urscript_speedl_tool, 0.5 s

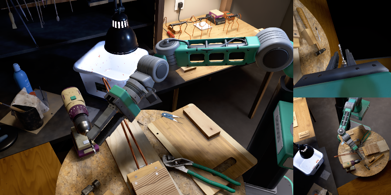R -132 531 419, -60 40 -70, -37 -91 -20, 26. Camera 726, 1 67 74, 100 -1 0

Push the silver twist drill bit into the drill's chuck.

speedl(in_tool([0.085, 0.007, -0.119, 0.00, 0.00, 0.00]), a=5)
rq_move(194)
